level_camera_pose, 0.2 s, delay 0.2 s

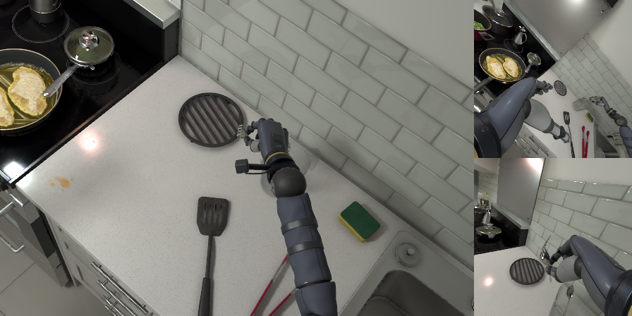R 157 1106 729, -34 81 48, 13 -46 88, 0, tips 16 38 124, 16 55 126, 6 45 63, -10 43 56, -22 42 51. L -406 963 582, 96 29 -4, 3 -25 -97, 96, tips 15 12 123, 21 -106 124, 4 -106 125, -13 -107 122, -28 -104 102. Camera 2300, 10 85 51, 99 -12 0
R539776432466581548513454588000t500500500i500500500m500500500r500500500l500500500 L399741396596529496503475403096t500500500i500500500m500500500r500500500l500500500

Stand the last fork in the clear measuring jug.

R552773437462588529525480595000t501508498i501492497m500499500r500499500 L398741396
